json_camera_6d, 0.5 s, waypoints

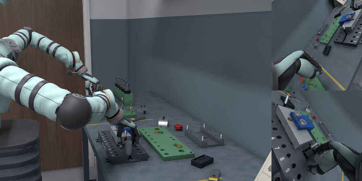R -30 199 1210, 2 98 18, 86 -10 50, 37, tips 13 15 105, 20 64 106, 6 64 106. L -209 26 1605, 1 98 20, -100 1 -1, 0, tips 12 -34 104, 15 -43 105, 6 -37 57. Base. Camera 500, -1 -98 -20
{"right": {"position": [-0.030, 0.199, 1.210], "rotation": [-0.514, -0.145, 0.846, 0.858, -0.105, 0.503], "gripper": 0.037, "thumb": [0.013, 0.015, 0.105], "index": [0.020, 0.064, 0.106], "middle": [0.006, 0.064, 0.106]}, "left": {"position": [-0.209, 0.026, 1.605], "rotation": [0.012, 0.199, -0.980, -1.000, 0.008, -0.010], "gripper": 0.000, "thumb": [0.012, -0.034, 0.104], "index": [0.015, -0.043, 0.105], "middle": [0.006, -0.037, 0.057]}, "base": [0.000, 0.000, 0.000]}

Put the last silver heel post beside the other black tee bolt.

{"right": {"position": [-0.020, 0.121, 1.159], "rotation": [-0.481, -0.151, 0.863, 0.876, -0.100, 0.471], "gripper": 0.039, "thumb": [0.013, 0.013, 0.105], "index": [0.020, 0.066, 0.105], "middle": [0.006, 0.066, 0.106]}, "left": {"position": [-0.209, 0.026, 1.605], "rotation": [0.012, 0.199, -0.980, -1.000, 0.008, -0.010], "gripper": 0.000, "thumb": [0.012, -0.037, 0.103], "index": [0.015, -0.039, 0.103], "middle": [0.006, -0.037, 0.057]}, "base": [0.000, 0.000, 0.000]}
